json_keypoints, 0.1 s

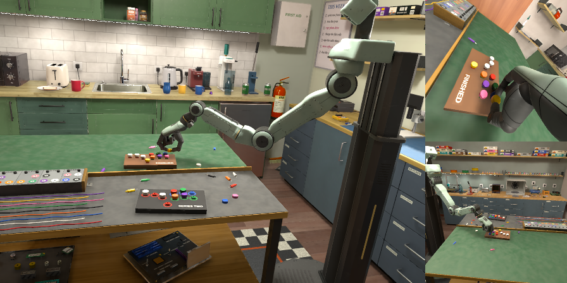R 803 -151 51, 1 -1 -100, 99 -14 1, 9, tips 22 36 128, 24 75 131, 8 54 76, -14 52 68. Base. Camera 613 1391 630, -1 -95 -31, -100 -1 7
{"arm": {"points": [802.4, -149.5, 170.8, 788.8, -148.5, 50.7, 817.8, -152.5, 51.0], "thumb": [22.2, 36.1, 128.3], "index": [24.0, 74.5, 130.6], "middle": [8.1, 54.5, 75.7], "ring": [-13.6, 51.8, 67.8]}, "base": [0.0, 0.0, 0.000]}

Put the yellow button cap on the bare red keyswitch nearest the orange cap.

{"arm": {"points": [797.0, -97.3, 170.1, 787.2, -96.8, 50.1, 807.2, -98.0, 50.2], "thumb": [22.7, 38.2, 127.0], "index": [24.3, 70.2, 128.7], "middle": [8.2, 54.6, 75.7], "ring": [-13.6, 51.2, 68.1]}}
